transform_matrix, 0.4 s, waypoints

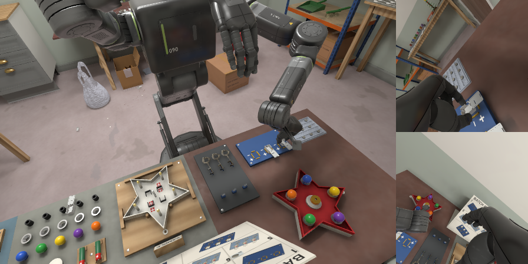R 436 28 1188, 0 0 -100, 100 0 0, 96, tips 15 -12 123, 21 106 124, 4 106 125, -13 107 122, -28 104 102. L 467 230 822, -21 0 -98, 0 -100 0, 7, tips 16 -31 125, 16 -62 126, 7 -44 66, -10 -41 59, -22 -41 53. Base. Camera 817 -205 1420, -65 20 -74, 37 93 -8
right matrix: 0.000 1.000 0.000 0.436 1.000 0.000 0.002 0.028 0.002 0.000 -1.000 1.188; gripper: 0.096; thumb: 0.015 -0.012 0.123; index: 0.021 0.106 0.124; middle: 0.004 0.106 0.125; ring: -0.013 0.107 0.122; little: -0.028 0.104 0.102
left matrix: 0.977 -0.002 -0.212 0.467 -0.002 -1.000 0.003 0.230 -0.212 -0.002 -0.977 0.822; gripper: 0.007; thumb: 0.016 -0.031 0.125; index: 0.016 -0.062 0.126; middle: 0.007 -0.044 0.066; ring: -0.010 -0.041 0.059; little: -0.022 -0.041 0.053
base: 0.000 0.000 0.000

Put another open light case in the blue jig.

right matrix: 0.000 1.000 0.000 0.436 1.000 0.000 0.002 0.027 0.002 0.000 -1.000 1.188
left matrix: 0.977 -0.002 -0.212 0.468 -0.002 -1.000 0.003 0.230 -0.212 -0.002 -0.977 0.821; gripper: 0.000; thumb: 0.017 -0.039 0.123; index: 0.017 -0.054 0.124; ring: -0.010 -0.042 0.058; little: -0.021 -0.041 0.053
